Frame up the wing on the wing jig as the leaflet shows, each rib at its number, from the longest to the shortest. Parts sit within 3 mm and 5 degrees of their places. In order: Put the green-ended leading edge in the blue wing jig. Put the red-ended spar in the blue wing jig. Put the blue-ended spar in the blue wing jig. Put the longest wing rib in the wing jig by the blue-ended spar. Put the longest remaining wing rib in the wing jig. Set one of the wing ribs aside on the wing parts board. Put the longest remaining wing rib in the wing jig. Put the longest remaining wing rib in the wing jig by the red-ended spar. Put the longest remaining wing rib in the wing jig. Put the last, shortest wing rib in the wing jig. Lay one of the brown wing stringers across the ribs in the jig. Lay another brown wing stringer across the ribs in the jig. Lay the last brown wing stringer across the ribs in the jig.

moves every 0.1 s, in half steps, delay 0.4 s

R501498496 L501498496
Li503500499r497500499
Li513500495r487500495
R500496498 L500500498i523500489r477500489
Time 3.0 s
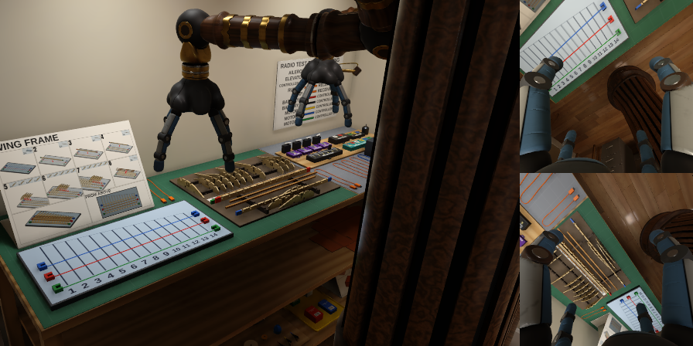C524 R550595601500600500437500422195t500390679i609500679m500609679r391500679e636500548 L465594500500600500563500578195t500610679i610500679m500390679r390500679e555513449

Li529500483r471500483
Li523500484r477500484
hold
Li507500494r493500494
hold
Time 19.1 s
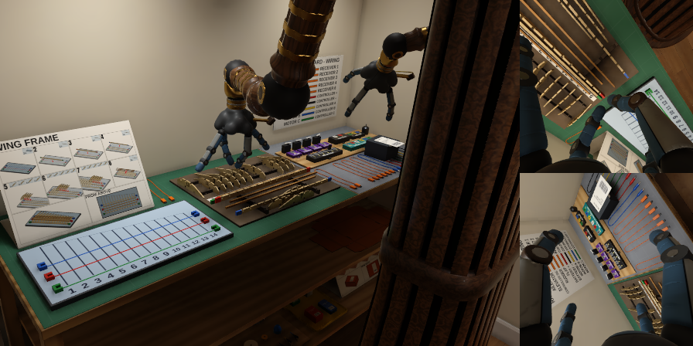C524 R608595671494577564428541444195t500390679i609500679m500609679r391500679e702497595 L488633589500600500571500429012t500516679i646500657m500485679r357500660e517552489

B509455493
B508458493
B508462493
B507466494
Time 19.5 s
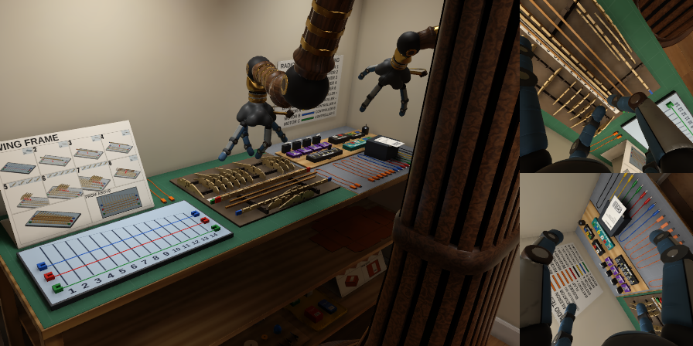C524 R626595689496577564427541446195t500390679i609500679m500609679r391500679e718497611 L504633611500600500569500428012t500516679i646500657m500485679r357500660e530552510

B506470495
B505474496
B505479496
B504484497
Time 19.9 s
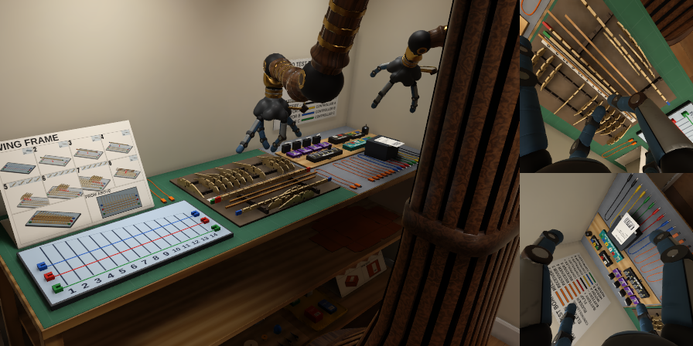C524 R640595703497577564426541447195t500390679i609500679m500609679r391500679e730497623 L516633628500600500567500426012t500516679i646500657m500485679r357500660e540552526

B502489498
B501495499
hold
hold
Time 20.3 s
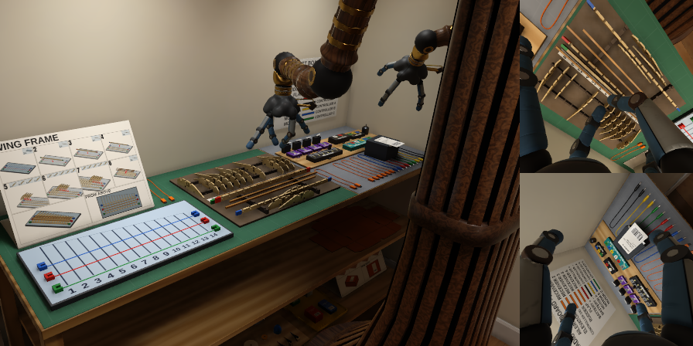C524 R648595711498577564425541448195t500390679i609500679m500609679r391500679e737497630 L523633637500600500567500425012t500516679i646500657m500485679r357500660e546552535

hold
hold
hold
hold
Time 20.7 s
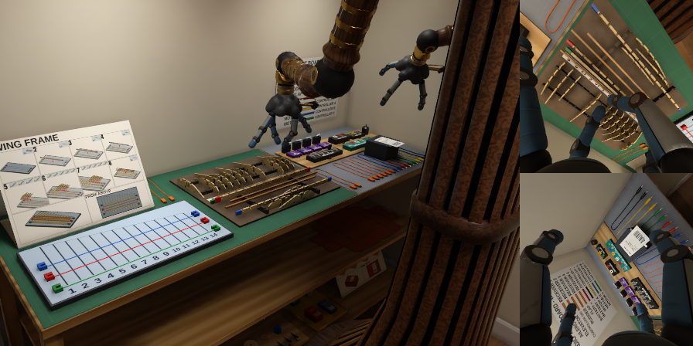C524 R649595712498577564425541448195t500390679i609500679m500609679r391500679e738497630 L524633638500600500566500425012t500516679i646500657m500485679r357500660e547552536

hold
Re501502504 Le498506502
R499494494e501506504 Le498512502
Re503508505 L499496496e498516502
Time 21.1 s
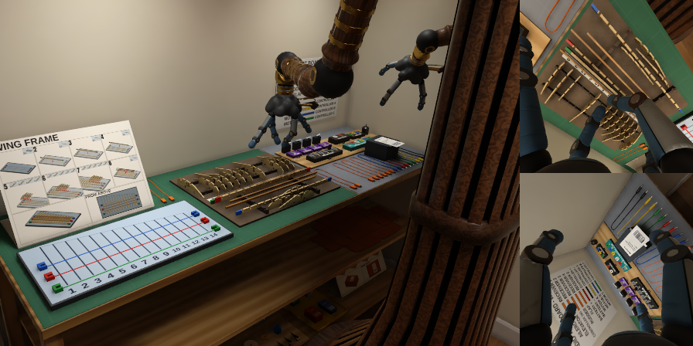C524 R649595712498577564425541448195t500390679i609500679m500609679r391500679e738497631 L524633638500600500566500425012t500516679i646500657m500485679r357500660e547552536

Re503508505 Le499520504
Re504510507 Le499524504
Re506512507 Le499528504
Re506514507 Le499532504
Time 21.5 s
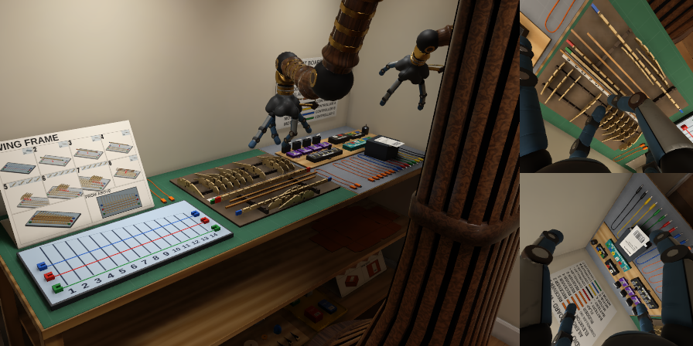C524 R649595712498577564425541448195t500390679i609500679m500609679r391500679e738497631 L524633638500600500566500425012t500516679i646500657m500485679r357500660e547555536

Re506516507 Le497534505
Re506514507 Le497536507
Re506514509 Le497536507
Re506516507 Le498536509
